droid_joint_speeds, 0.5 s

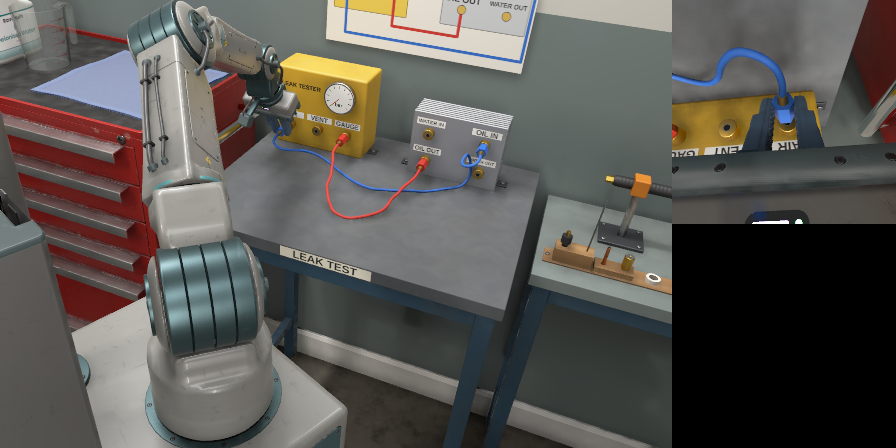R joints -65 60 -36 67 31 32 8, 615 518 63, 48 21 -85, -38 93 1, 19. Torso joints 519. Base. Camera -205 -432 654, 61 56 -56, 71 -71 5

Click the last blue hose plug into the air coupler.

[0.04, 0.06, 0.00, -0.13, -0.01, 0.06, 0.02, 1.00, 0.000, 0.000, 0.000, 0.000]
